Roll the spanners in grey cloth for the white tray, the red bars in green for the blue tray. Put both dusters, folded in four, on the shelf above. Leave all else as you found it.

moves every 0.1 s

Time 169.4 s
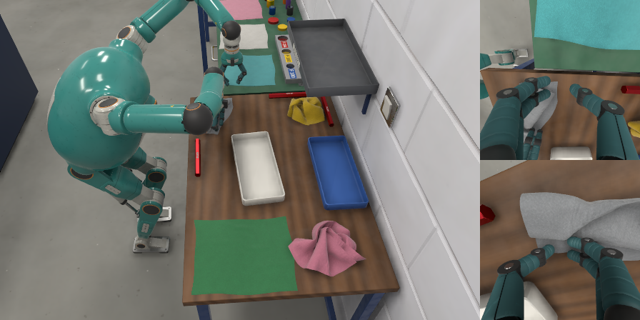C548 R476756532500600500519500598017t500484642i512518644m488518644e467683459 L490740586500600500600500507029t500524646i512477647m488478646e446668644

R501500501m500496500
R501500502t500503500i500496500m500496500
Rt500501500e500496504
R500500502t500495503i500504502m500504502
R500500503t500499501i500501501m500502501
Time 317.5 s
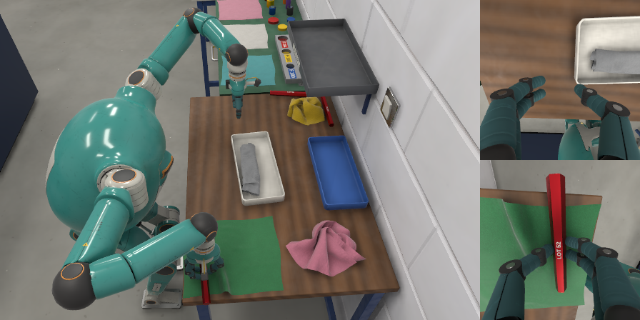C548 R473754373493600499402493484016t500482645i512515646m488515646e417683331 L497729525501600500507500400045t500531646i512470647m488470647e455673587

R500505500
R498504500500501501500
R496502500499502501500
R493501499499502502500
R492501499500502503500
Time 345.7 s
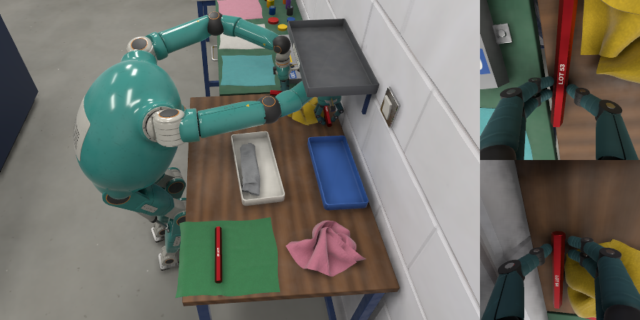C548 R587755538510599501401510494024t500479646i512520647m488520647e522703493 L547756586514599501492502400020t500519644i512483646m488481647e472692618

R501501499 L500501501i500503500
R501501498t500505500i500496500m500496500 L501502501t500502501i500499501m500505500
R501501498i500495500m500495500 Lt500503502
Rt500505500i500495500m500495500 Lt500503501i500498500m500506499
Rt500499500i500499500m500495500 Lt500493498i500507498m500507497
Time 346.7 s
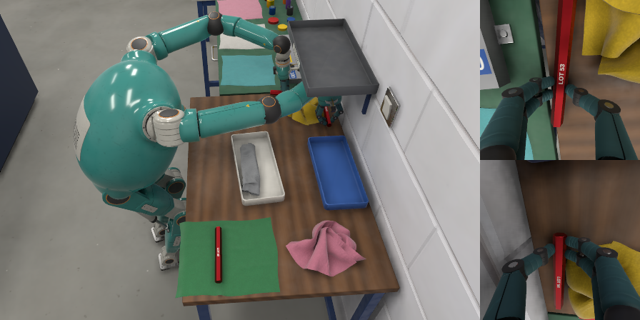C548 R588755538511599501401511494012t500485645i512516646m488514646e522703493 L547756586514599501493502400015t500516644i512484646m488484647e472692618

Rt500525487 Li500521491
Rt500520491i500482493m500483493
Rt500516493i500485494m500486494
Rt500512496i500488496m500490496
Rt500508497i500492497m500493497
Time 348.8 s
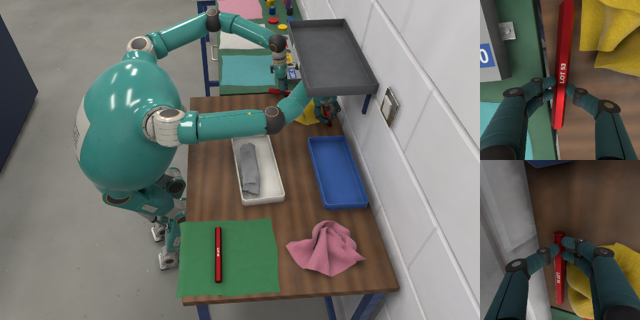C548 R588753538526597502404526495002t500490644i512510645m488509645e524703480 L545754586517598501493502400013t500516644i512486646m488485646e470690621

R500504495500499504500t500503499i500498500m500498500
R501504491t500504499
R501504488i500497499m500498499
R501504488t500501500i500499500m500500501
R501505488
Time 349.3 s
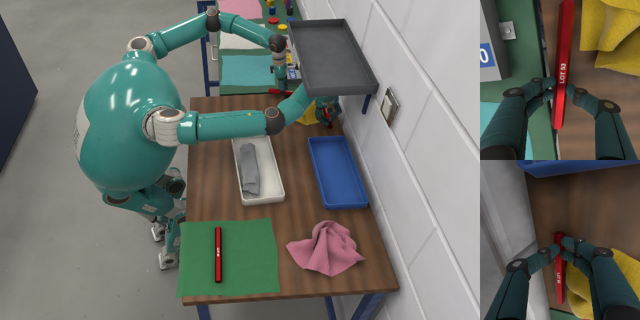C548 R588753534523597502403523494001t500491644i512510645m488508645e524704478 L545754586517598501493502400013t500516644i512486646m488485646e470690622

R501505488
R501505488
R501505488499501501500
R501505487m500499499
R501505487
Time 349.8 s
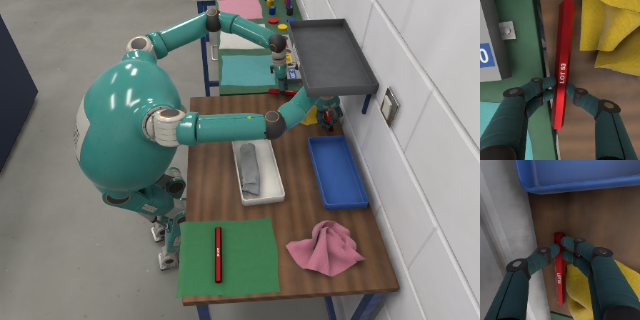C548 R588753529523597502403523494001t500491644i512509646m488509646e524704473 L545754586517598501493502400013t500516644i512486645m488485646e470690622

R501505487
R501505488
R501505489
R501505492
hold
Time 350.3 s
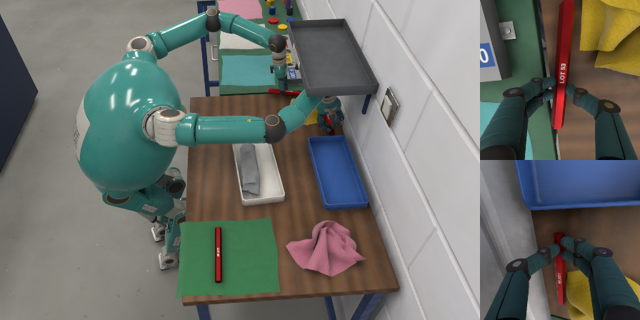C548 R588753525523597502403523495001t500491644i512509646m488509645e524704470 L545754586517598501493502400013t500516644i512486645m488485646e470690622

hold
R501503498
R501501500t500499500i500501500m500501500
R501501500t500494502i500505501m500506501
Rt500491502i500507501m500508501
Rt500490502i500507501
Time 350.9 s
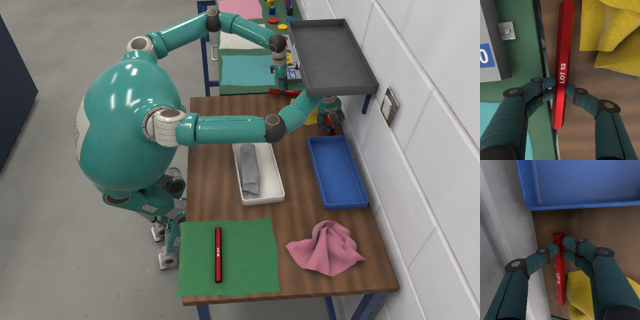C548 R588753525522597502403522495008t500488645i512513646m488513646e524704470 L545754586517598501493502400013t500516644i512486645m488485646e470690622

Rt500492501
Rt500494501i500502500
Rt500494500i500503500m500504500
R501500502t500495500i500503500
R501501504t500498500i500503500
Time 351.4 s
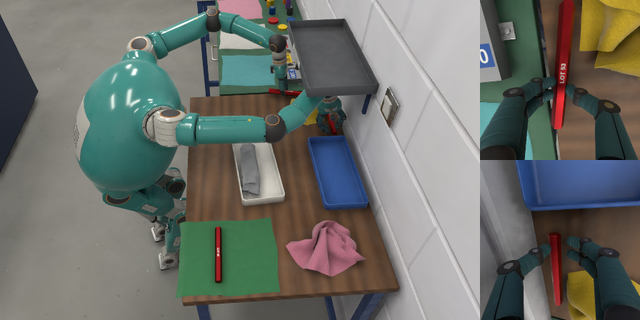C548 R589753525522597501403522495023t500477646i512518647m488518646e524704471 L546754586517598501493502400013t500516644i512486645m488485646e470690622

R500501507500500501500t500501500
R500502509500500502500t500502500
R501502511500500503500t500502500
R501503511499500504500i500499500
R500503511499500504500t500502500 Li500518492
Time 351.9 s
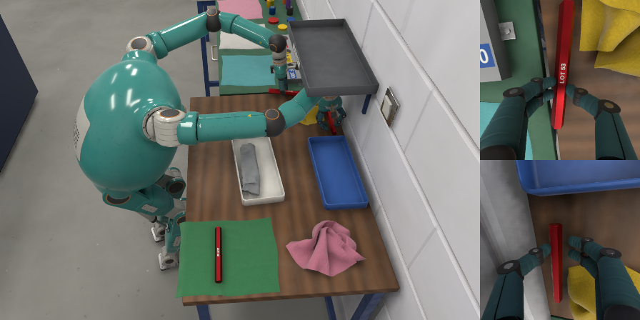C548 R589754530518598501402518495025t500478646i512520647m488520646e524704479 L545754586517598501493502400013t500516644i512486645m488485646e470690621

R500502510500500504500
R501502507500500505500t500502499
R501502504499500505500
R501503502i500501500
R500502501500500501500
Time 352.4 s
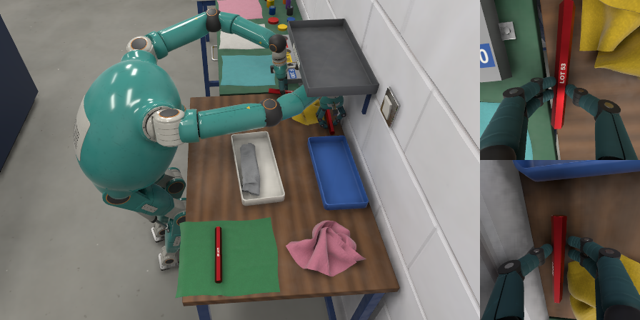C548 R589755533510600500401510495023t500480645i512519647m488520646e523703489 L545754586517598501493502400013t500516644i512486646m488485646e470690621

Rt500499501
hold
hold
R500502499500500501500t500502500i500498500m500499500
R500502499500500502500t500506498i500496499m500496499
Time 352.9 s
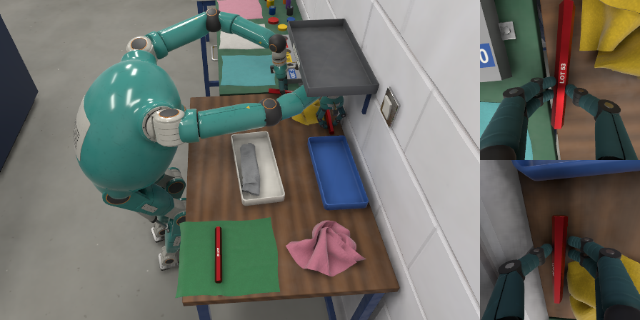C548 R589756533509600501401509494023t500479646i512520646m488520646e523703490 L545754586517598501493502400013t500516644i512486646m488485646e470690622

R500502500500500502500t500510496i500493498m500493498
R500502500500500502500t500510496i500492498m500492498
R500502500t500499501i500500501m500501501
Rt500500501
Rt500504499i500498500m500498500
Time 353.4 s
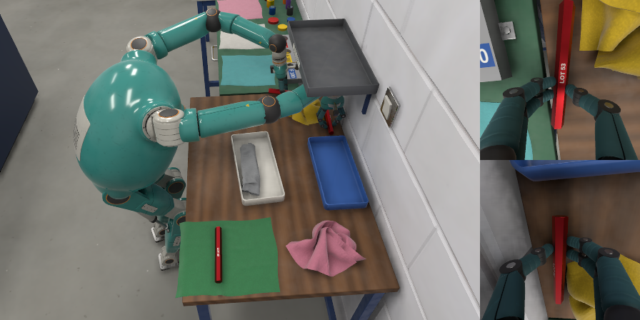C548 R588756533506600501400506495019t500481645i512518646m488517646e522703493 L545754586517598501493502400013t500516644i512486646m488485646e470690622

Rt500509496i500495498m500495498
Rt500515493i500490496m500489496
Rt500521490i500484494m500484494
hold
Rt500520491i500483494m500485494
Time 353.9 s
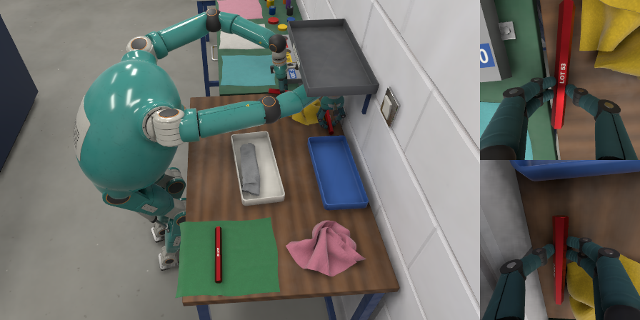C548 R588756533506600501400506495015t500484644i512517646m488515646e522703493 L545754586517598501493502400013t500516644i512486646m488485646e470690622

Rm500485494
Ri500484494
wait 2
R500500500
R500498500500500499500
R500497500500500498500
R500496500500500498500
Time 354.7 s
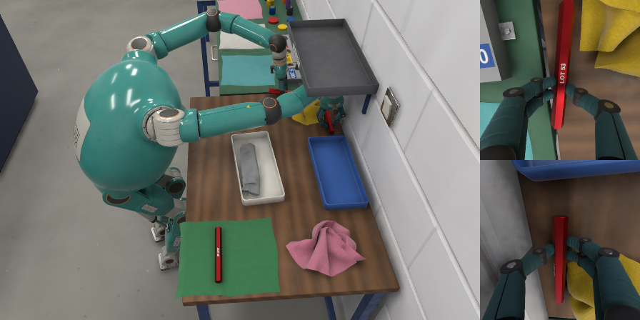C548 R589755533508600500400508495015t500484644i512517646m488515646e522703491 L546754586517598501493502400013t500516644i512486646m488485646e470690622

hold
hold
hold
R498497500501500493500 L498499500500500501500
R497495500501500487500 L496499500
R496495498501500484500e504499458 L494498500500500501500
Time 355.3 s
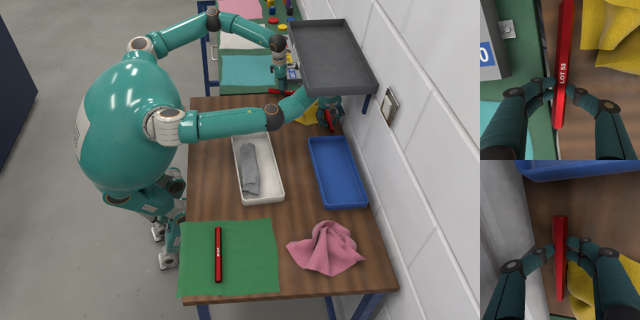C548 R588754533516599501401516495015t500484644i512517646m488515646e524704481 L545754586517599501493502400013t500516644i512486645m488485646e470690622

R495495500502500484500 L494498500e498494502
R494493500502500485500 L493499501500500501500e498494502
R494491500502499486500 L492498500
R494492500502499488500 L490499500
R494491500501500488500 L490498500
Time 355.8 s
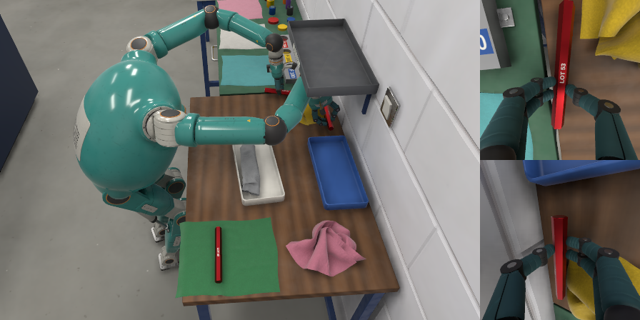C548 R587750533545589503411545495015t500484644i512516645m488516646e524703466 L541753586516599501493502400013t500516644i512486645m488485646e468688624

R494490500501500488500 L490497500
R494491500501500489500 L489497500
R492491499501500491500 L487495500
R490491499501500493500m500484493 L485494500
R488491499501500494500 L484494501
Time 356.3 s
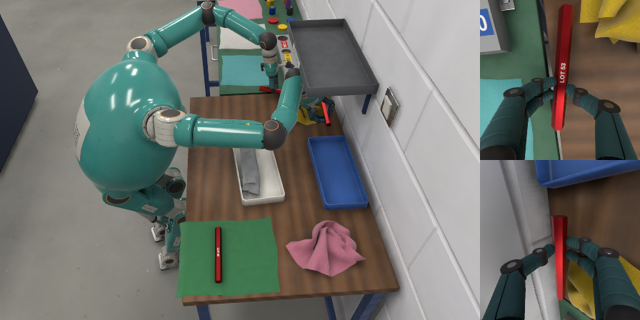C548 R583744533561579504421561496015t500484644i512516645m488516646e523701460 L534751586516599501493502400013t500516643i512487645m488485646e464686629

R486493499500500495500 L485494500500499500500i500516494m500520491
R482495498500500497500 L487494500500496500500
R477497497500499499500 L489494500500494501500
R473499496499499500500 L489494500500494501500
R472500496 L489494499500494500500
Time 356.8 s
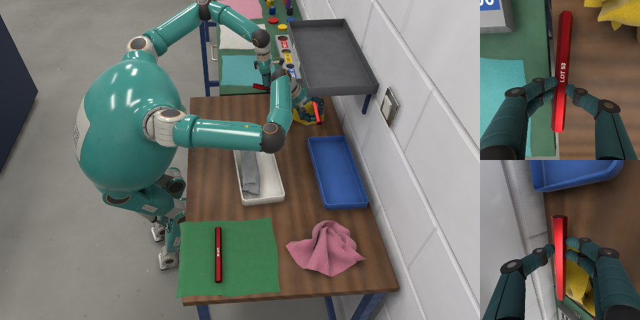C548 R574742532565576505425566495015t500484644i512516645m488516646e522700456 L528748586515599502499502400012t500516643i512489645m488485646e461683632

R472499496499499500500 L490493499500493500500
R472499496 L490493500500493500500
R472499496 L490493499500493500500
R473500496499499501500 L490494500500493500500
R474499496 L490494500500494500500
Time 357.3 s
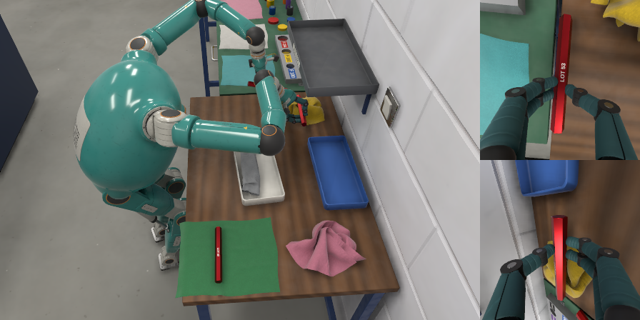C548 R558742530565576505425565493015t500484644i512516645m488516646e521700453 L522745586515599504513502401011t500515643i512489645m488485646e458680634

R475498497499499500500 L491494500500494500500
R479497498499499501500 L492494499500491500500
R483497498498498504500 L493494499500487500500
R486497498498498506500 L493495499500484500500
R487497498498498506500 L493495499500482500500
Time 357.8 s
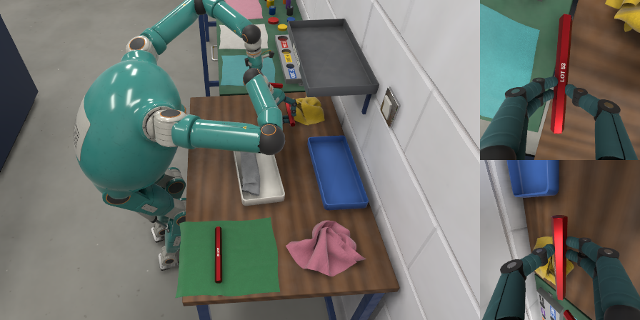C548 R547741529562579504422562489015t500484644i512516645m488516646e521698452 L517742586514599507533502405011t500515643i512489645m488485646e457677634

R487497498498497506500e499492499 L493495500501482500500e499492497
R486496498498497506500 L493494499501482500500e499491496
R486495497498497506500 L493494499500482500500e499493497
R487496497498497506500 L493495499500482500500e499493497
R488495498498498506500 L493495500500482500500
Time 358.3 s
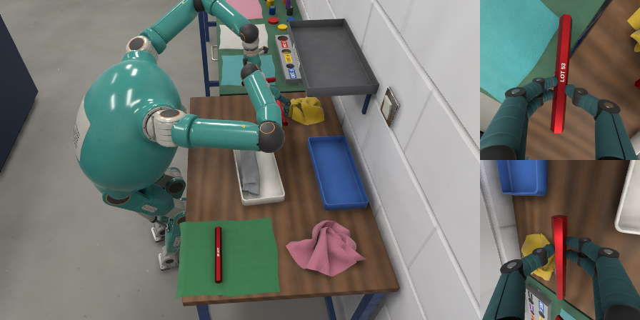C548 R539739528552585504417552482014t500484644i512516645m488516646e521695452 L513739586511599512562502422011t500515643i512489645m488485646e456673633

R487496498498498506500 L494495499500482500500
R487496498498497506500 L494494500500483500500
R488495498498497505500 L494495500500483500500
R490495499498498506500 L494495500500483500500
R492496499499498507500i500485495m500483493 L495496500500482500500
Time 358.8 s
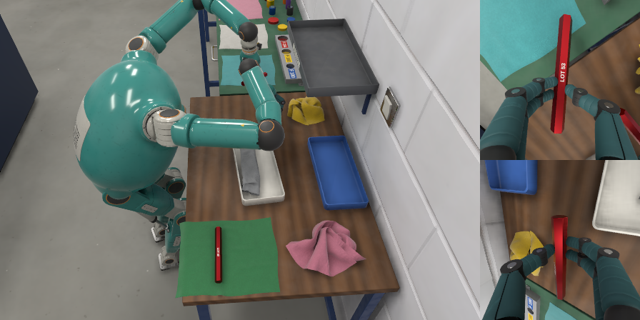C548 R533737527544590503413543477014t500484644i512516645m488516646e520693452 L510737586507599514583502444011t500515643i512489645m488485646e456671632

R494496499499498507500 L496496500501482500500
R495496498499498506500 L496496500501482500500
R494496499499498506500 L496496500500482500500
R494496499499498507500 L496497500500483500500e499494497
R494496499499498507500 L496497500500483500500e499493496
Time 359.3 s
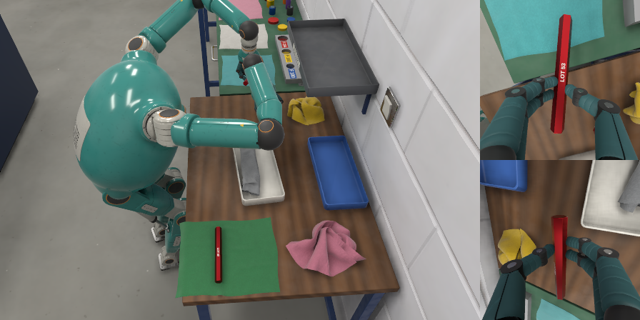C548 R529735526532595503409531472014t500484644i512516646m488515646e520692452 L508735586502599516597502475011t500515643i512489645m488485646e456669630

R495496498499498507500 L496496500500482500500
R495496499499498507500 L496496501500482500500
R494496499499497507500 L496496501500482500500
R494496499499498507500 L497496501500482500500t500479490m500521490
R494496499499498507500 L497496500500482500500
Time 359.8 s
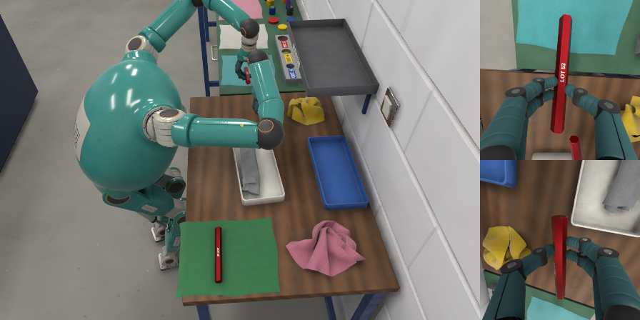C548 R526733525518598502407517468014t500484644i512516646m488515646e520692452 L506733586496599515599502511011t500515643i512489645m488485646e455667629

R494496499499498506500 L496496500501482500500
R494496499499498506500 L496497501501482500500
R496496499500498505500 L497498501500488500500
L499498500500495500500
hold
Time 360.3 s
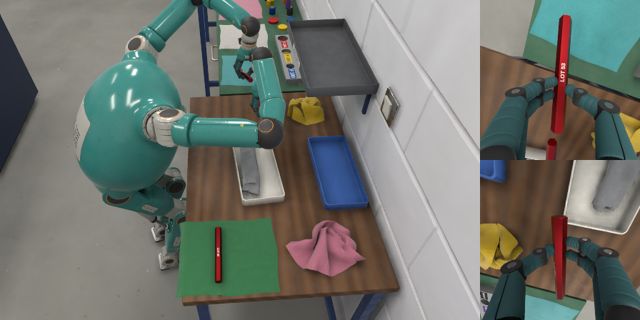C548 R523731525509600501407508464014t500484644i512516646m488515646e520692452 L504732586492599514594502535011t500515643i512489645m488485646e454666629

hold
R500502502500501500500 L497502494
R501504505500502499500 L494504488500501500500
R503506508500502499500 L492505481
R504507509500502499500 L490506475500501500500
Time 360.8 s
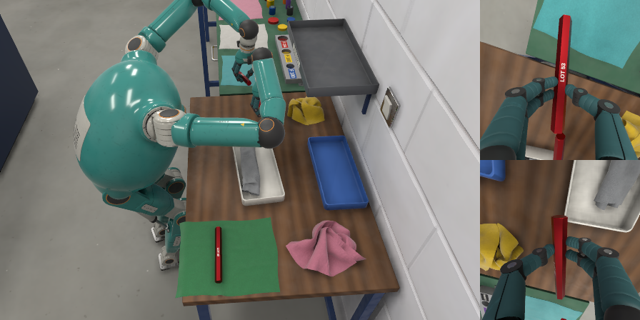C548 R523733526509600501406509466014t500484644i512516646m488515646e521692454 L502733583492599514594502535011t500515643i512489645m488485646e456665627

R504508511501503499500 L488508470500502500500e509496485
R504509513501504498500 L487509467500502500500e510496483
R504509513501503498500t500519492m500483492 L487510466500502500500e511497481
R504509513501503498500 L487510467500502500500
R504509511501503498500 L488510469
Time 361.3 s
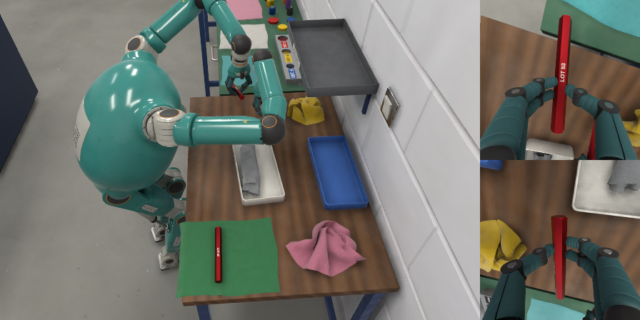C548 R526738533512599501405512471014t500484644i512516646m488515646e522695460 L496738566493599514595502532011t500515643i512489645m488486646e461664618

R503510509501503498500 L489510473500501500500
R502513507501502501500 L490512479
R501515505500501503500 L492514485
R501515503500500503500t500520491i500488496 L494514489
R500514502500499503500e500503500 L495513492
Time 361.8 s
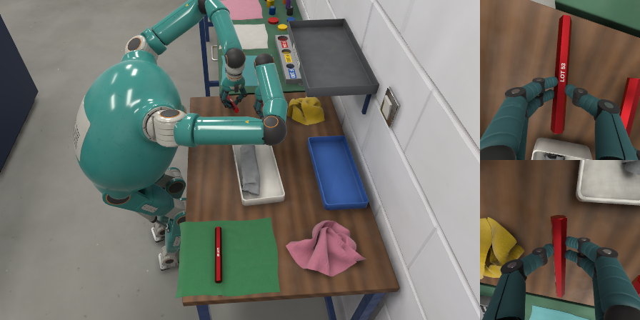C548 R527746537510599501404510475014t500483645i512515645m488514645e523699463 L490745553493599515595502531011t500515643i512489645m488486646e466666610

R500511501e500502500 L496511495
R500509500500500501500 L498509497
R500509500500500502500 L499509499
R500508500 L500508500499500500500
R500508500500500501500 L500509500
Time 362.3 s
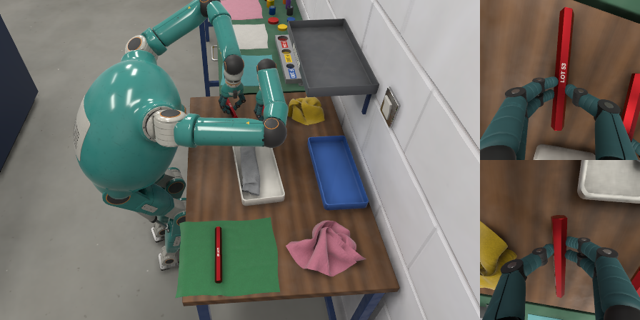C548 R527751537507600500404507474014t500483645i512515646m488514645e523701463 L489751552493599515595502531011t500516643i512489645m488485646e468668609

R500508500500500501500 L500509501
R500508500 L500509501
R500507500500501501500 L500508500t500478489i500513495
R500504500 L500505500
R500502500500500501500 Lt500482492m500517493
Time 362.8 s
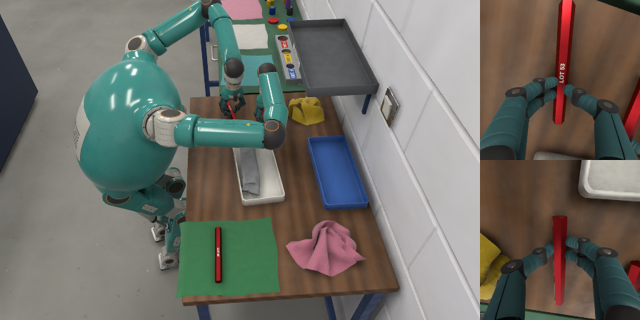C548 R527755537506600500403505475014t500483645i512515646m488514644e524703463 L489754552493599514595502531008t500513643i512489645m488488645e469670609

R500501500t500521490i500487495m500485494 Lt500486494i500510496m500514494
Lt500490497i500507498m500511496
Rt500516493i500490496m500489496 Lt500494498i500504499m500507498
Rt500505498i500497499m500496499 Lt500497499i500501499m500502499
Rt500499500i500501500m500501500 L500503500t500500499i500499500m500499500
Rt500498500i500502500m500502500 Lt500501500i500498500m500499500
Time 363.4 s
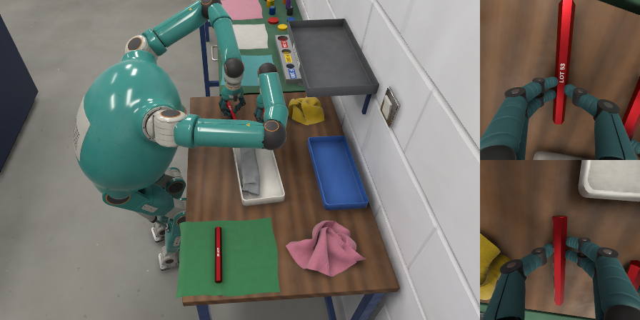C548 R527755537505600501403505475016t500482645i512516646m488515645e524703463 L489754552493599514595502531010t500515643i512489645m488486646e469670609

Rt500500499i500501500m500501500 Lt500500499i500499500
Rt500499500i500501500m500501500 Lt500501500i500499500m500499500
Rt500495500i500505500m500505500 Lt500506500i500491500m500493500
Rt500494501m500507501 Lt500510502i500489501m500491500
Ri500506500 Lt500511502i500490501m500490500
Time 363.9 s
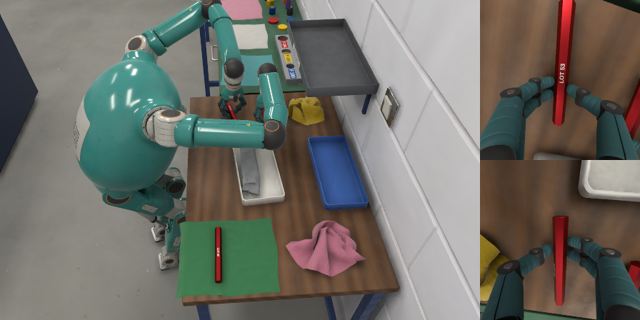C548 R527755537505600500403505474025t500477645i512520646m488520645e524704463 L489755552493599514595502531022t500521643i512481645m488481646e469670609

Ri500505501m500503501 Lt500505502i500495501m500495501
Ri500505501 Lt500500501m500499501
Rm500501501
L500500500
hold
Ri500502501
Rm500501501
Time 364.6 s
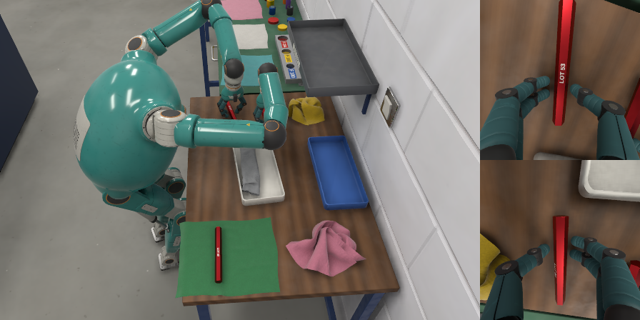C548 R527755537505600500403505474031t500475646i512525646m488522646e524703463 L489755552493599514595502531031t500524645i512477646m488476647e469670609

R499501504500501500500m500502501 L499500503498501499500
R498501509500501501500i500501501 L498500506496501499500
R497501513500502502500 L498501509495501498500
R497501514500502503500 L498501509495501498500
R498501513500502502500i500499500 L497501509495501498500
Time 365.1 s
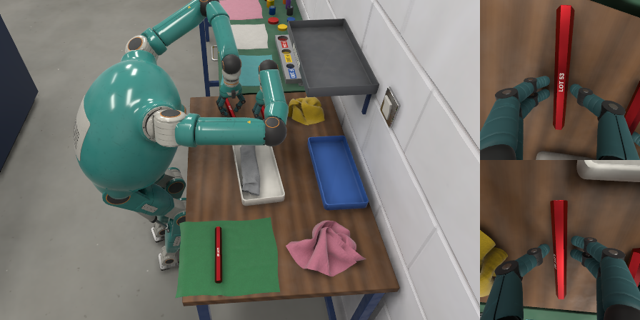C548 R526755542501600500403501477032t500475646i512525647m488524647e524704467 L488755555496600507596502529031t500524645i512477646m488477647e466671616

R498501513500502502500m500501500 L498500509494501498500
R498501511500502502500 L498501508495501498500
R498501509t500501499i500498499m500499499 L498502507496501499500
R499501506500501501500t500501500 L499503504t500497499i500502499m500503499
R500502503i500498500 L500503502t500501500i500499500m500501500
